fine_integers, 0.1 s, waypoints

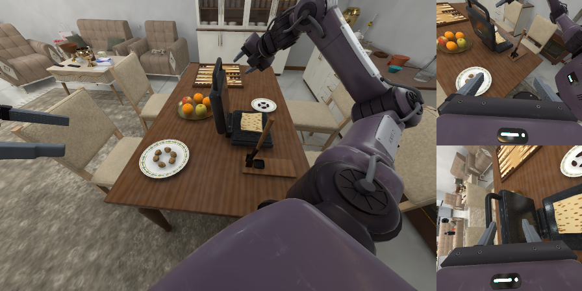R 551 -532 386, 77 -8 -63, -57 -51 -64, 56. L 456 54 421, -11 -83 -55, -99 4 13, 110. Camera 116 -52 607, 52 -42 -74, -63 -78 0
55081,-53189,38619,-21921,12958,-11054,5603,45626,5406,42147,16092,-15643,7238,11000

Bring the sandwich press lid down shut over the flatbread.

56500,-51877,39653,-21367,12837,-11456,5603,45592,5482,42226,16085,-15643,7256,11000
